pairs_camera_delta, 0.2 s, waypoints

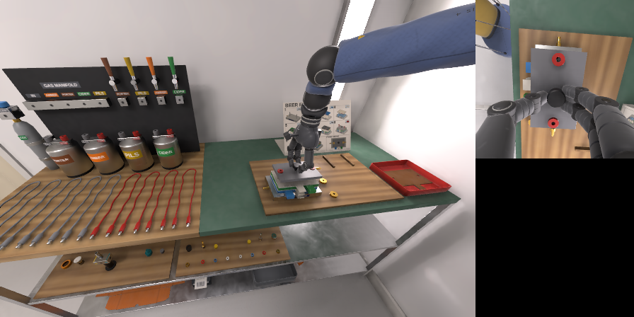R 242 28 636, 1 81 59, -15 -58 80, 22, tips 0 -23 176, 15 23 178, -15 21 178. Base. Camera 540, 0 -81 -59

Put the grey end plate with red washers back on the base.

position x=+0 y=+0 z=+0 grip=-15 thumb thumb_x=+0 thumb_y=+23 thumb_z=-10 index index_x=+0 index_y=-21 index_z=-8 middle middle_x=+0 middle_y=-17 middle_z=-6 | base forward=+0 left=+0 turn_left=+0.0
